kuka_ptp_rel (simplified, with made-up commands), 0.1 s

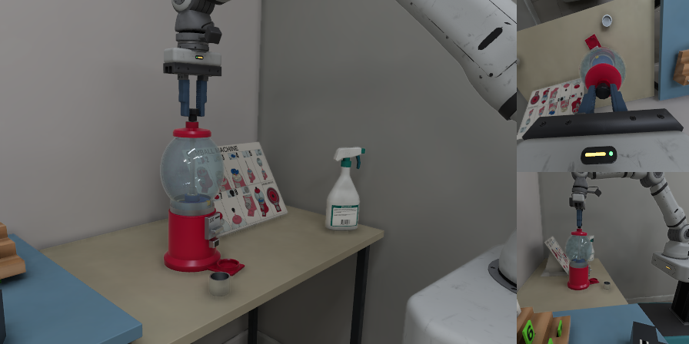R joints -10 40 63 1 77 -168, 702 119 333, -1 1 -100, 3 100 1, 26. Torso joints 377. Camera -30 579 372, 73 -65 -19, -66 -75 3

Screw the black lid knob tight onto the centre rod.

GRIP(12.0)
